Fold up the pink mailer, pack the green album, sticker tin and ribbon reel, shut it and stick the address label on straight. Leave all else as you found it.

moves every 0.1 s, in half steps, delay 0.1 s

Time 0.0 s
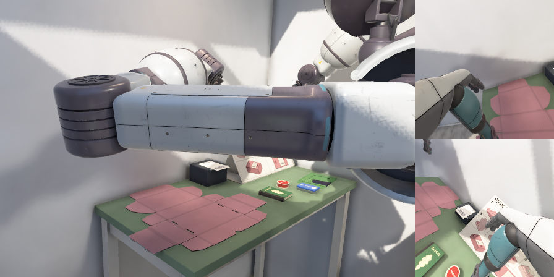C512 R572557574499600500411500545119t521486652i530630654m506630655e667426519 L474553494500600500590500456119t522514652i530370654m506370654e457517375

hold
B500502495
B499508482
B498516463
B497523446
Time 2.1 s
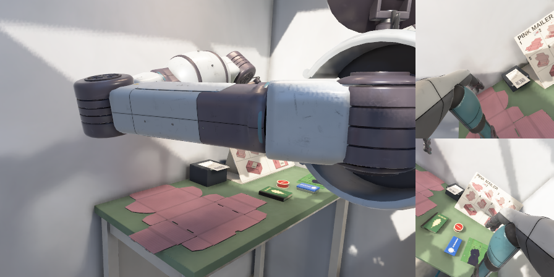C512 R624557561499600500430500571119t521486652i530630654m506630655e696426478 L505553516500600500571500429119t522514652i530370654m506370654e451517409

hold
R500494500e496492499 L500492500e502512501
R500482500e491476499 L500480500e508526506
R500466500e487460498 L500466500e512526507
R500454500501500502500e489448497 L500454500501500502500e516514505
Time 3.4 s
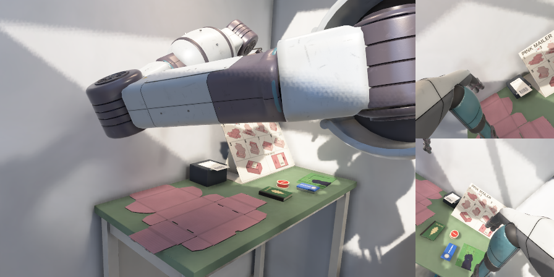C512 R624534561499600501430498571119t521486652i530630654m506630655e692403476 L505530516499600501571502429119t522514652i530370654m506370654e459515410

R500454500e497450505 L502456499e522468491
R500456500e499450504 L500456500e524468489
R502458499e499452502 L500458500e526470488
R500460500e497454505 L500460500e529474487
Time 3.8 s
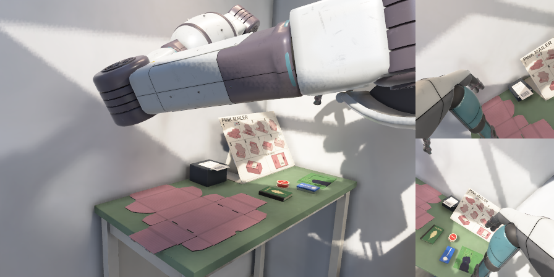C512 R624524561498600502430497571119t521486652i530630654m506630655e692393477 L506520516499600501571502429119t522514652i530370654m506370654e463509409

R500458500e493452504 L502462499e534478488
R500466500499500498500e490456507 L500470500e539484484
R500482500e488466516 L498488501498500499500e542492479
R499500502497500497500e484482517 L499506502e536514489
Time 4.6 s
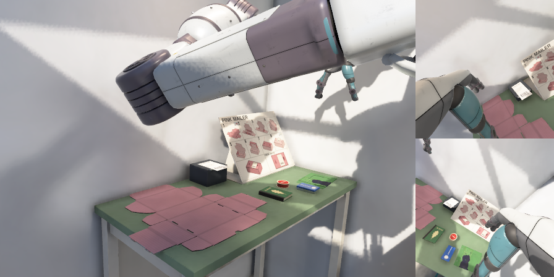C512 R624518561500600499430501571119t521486652i530630654m506630655e688381481 L505515516501600499571499429119t522514652i530370654m506370654e475508404

hold
hold
Ri498500500m500490500
Ri496500500m500463493
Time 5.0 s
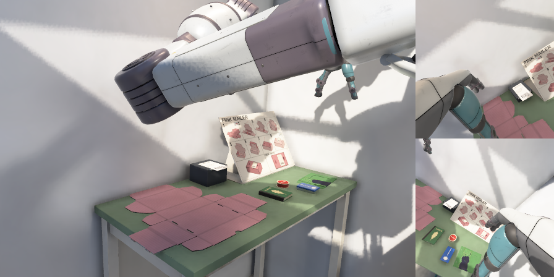C512 R624517561500600500430500571119t521486652i530630654m506630655e688381480 L506513516500600500571500429119t522514652i530370654m506370654e475507404

Ri493500499m501436468
Ri494500499m502441450
Rm503467450
hold
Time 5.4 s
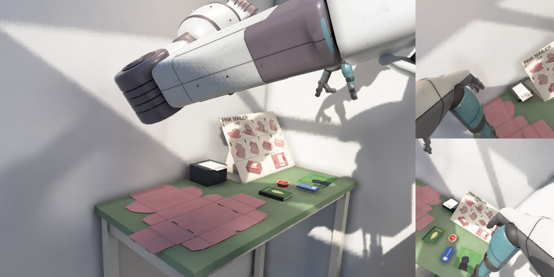C512 R624517561500600500430500571090t521486652i523629653m507565622e688381480 L505514516500600500571500429119t522514652i530370654m506370654e475507404

Rm501498490
Rm500500497
hold
Rm500500499
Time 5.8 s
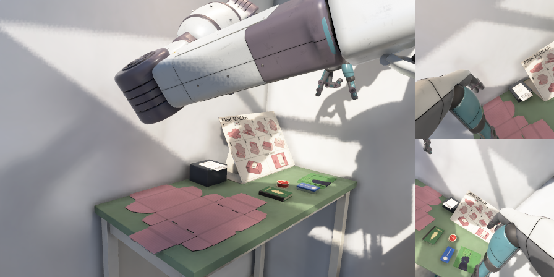C512 R624517561499600500430500571085t521486652i522629653m508555594e689381480 L505513516500600500571500429119t522514652i530370654m506370654e475507404

hold
hold
hold
hold
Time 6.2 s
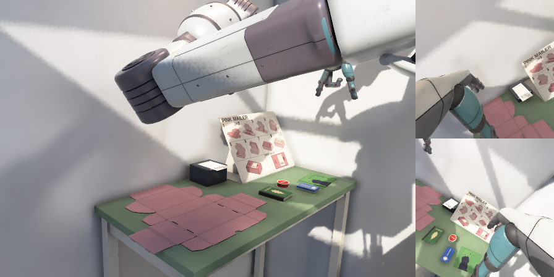C512 R624517561499600500430500571085t521486652i522629653m508555593e689381480 L505513516500600500571500429119t522514652i530370654m506370654e475507404

R501502502
R501504502
R503508503502500501500
R503510503503502503500
R505514503
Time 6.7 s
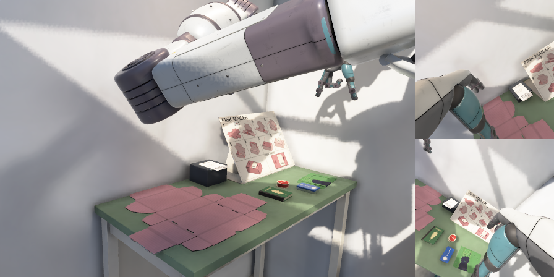C512 R624518561499600501430499571085t521486652i522629653m508555593e690382481 L505513516500600500571500429119t522514652i530370654m506370654e475507404

R506516505503502503500
R504520507503502503500
R504522507503504503500
R506526506503504503500
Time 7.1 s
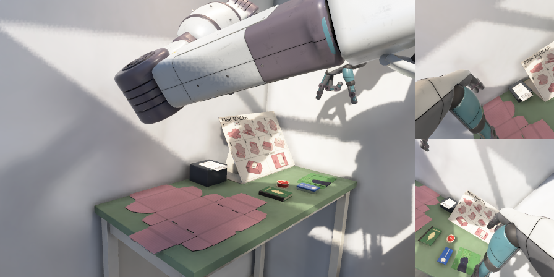C512 R625521562497600502431496572085t521486652i522629653m508555593e695386483 L505513516500600500571500429119t522514652i530370654m506370654e475507404

R506528505504504505500
R504532505504504505500
R503536503506504505500
R501538504505504503500 L500500500
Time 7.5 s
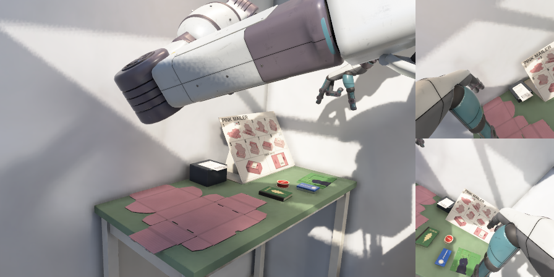C512 R626527564494600505433493574085t521486652i522629653m508555593e701393486 L505513516500600500571500429119t522514652i530370654m506370654e475507404

R499542502505504503500
R499546502504506505500e546564520
R496548499504506505500e550574520
R495550497504506505500
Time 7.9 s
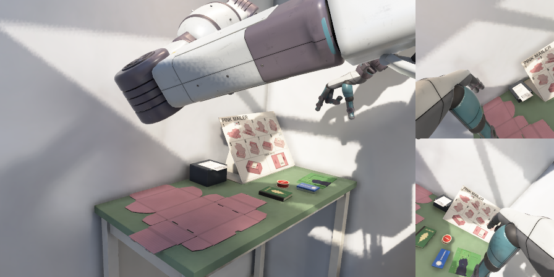C512 R626535565492599508436489576085t521486652i522629653m508555593e709404490 L505513516500600500571500429119t522514652i530370654m506370654e475507404

R493550496505506503500
R488556493505506503500
R483556493503506503500e539586519
R478558490503504503500e537594520
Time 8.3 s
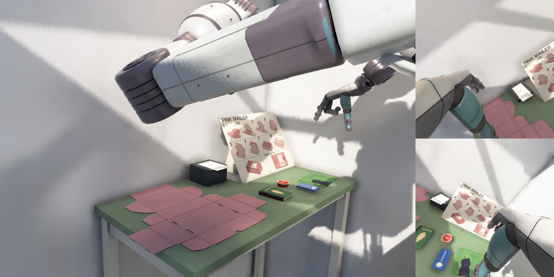C512 R624546564490599511440485578085t521486652i522629653m508555593e717418494 L506513516500600500571500429119t522514652i530370654m506370654e475507404

R477558486503504503500e534596517
R473560481502506501500e527596519
R468560478501506502500e518600519
R461556476501504502500e517600516
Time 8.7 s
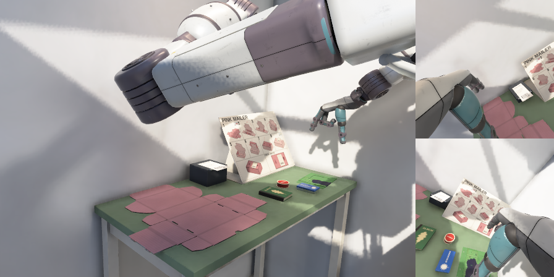C512 R620558561488599512443483580085t521486652i522629653m508555593e724438498 L506514516500600500571500429119t522514652i530370654m506370654e475507404

R458560471500504500500e512604517
R453558468500504500500e503606518
R450552467 L500494500500500500500
R448556461498502499500
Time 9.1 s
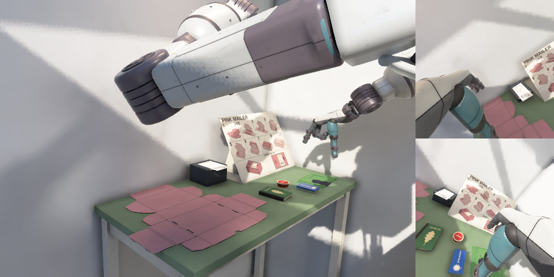C512 R611569556488598513446483582085t521486652i522629653m508555593e726458501 L505513516500600501571501429119t522514652i530370654m506370654e475506404

R444552459
R439544458
R435542453499500498500e476604509 L498498501
R434538449497500497500e468596512
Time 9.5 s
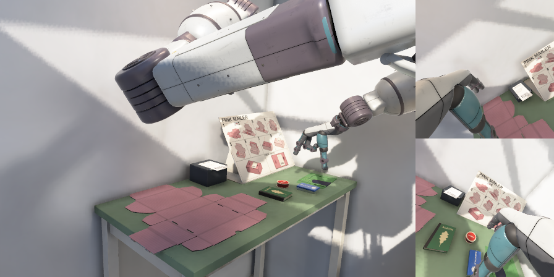C512 R600580548489599511446484583085t521486652i522629653m508555593e724480503 L505513516500600500571500429119t522514652i530370654m506370654e475506404

R432534448497498497500e463596509
R431530446497498497500e462594505
R433528443497498497500
R431520444497496497500
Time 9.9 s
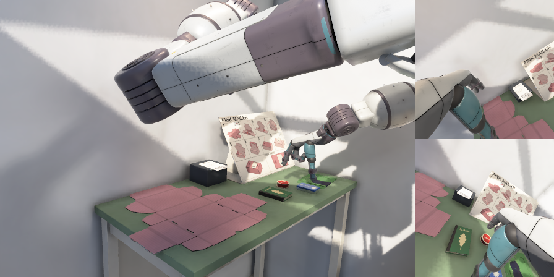C512 R587587538491599509445487583085t521486652i522629653m508555593e716500505 L505513516500600500571500429119t522514652i530370654m506370654e475507404

R431520439495496497500
R432514441497496497500
R434510441497494497500
R436506440497494497500
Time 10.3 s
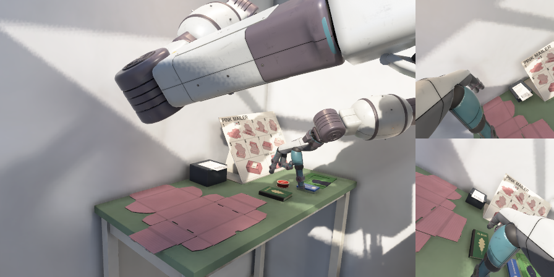C512 R573591526493600506443491582085t521486652i522629653m508555593e706517506 L505513516500600500571500429119t522514652i530370654m506370654e475507404

R438502440497494497500
R440500441497494497500
R443496444497492497500
R448494445497492497500e445554492
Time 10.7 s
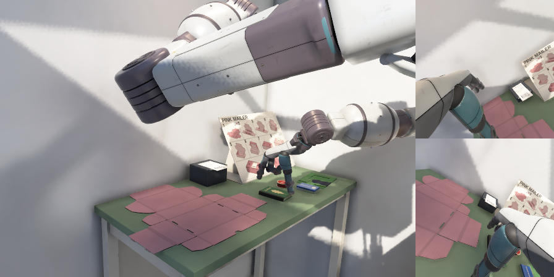C512 R560592514495600504439494579085t521486652i522629653m508555593e694531505 L505513516500600500571500429119t522514652i530370654m506370654e475507404

R450492446499492496500
R453492448499494498500
R456488453499494498500
R461490455497494497500
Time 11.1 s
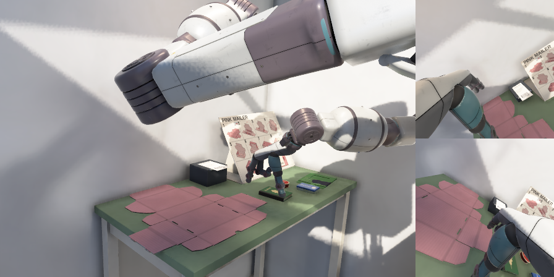C512 R550590503497600502435496576085t521486652i522629653m508555593e683541503 L505513516500600500571500429119t522514652i530370654m506370654e475507404

R464488459497494497500e455532489
R467488462499494498500
R472490464499494498500
R476490470
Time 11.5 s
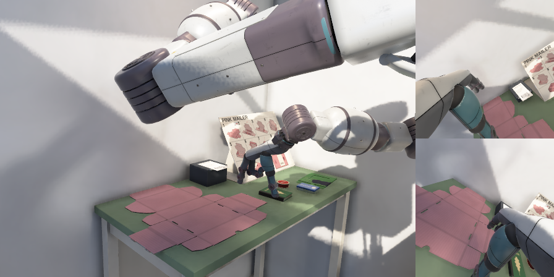C512 R542588494498600501432498573085t521486652i522629653m508555593e674547502 L505513516500600500571500429119t522514652i530370654m506370654e475506404

R479490473499496498500
R481490479499496498500
R486494481
R490496486500498500500e487512491
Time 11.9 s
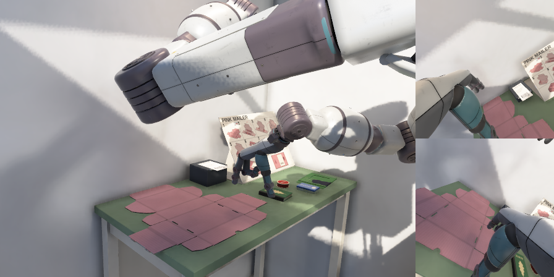C512 R538586489500600500430500571085t521486652i522629653m508555593e667550501 L505513516500600500571500429119t522514652i530370654m506370654e475507404

R493496490500498500500e491510492
Re495506497
R499500498
hold
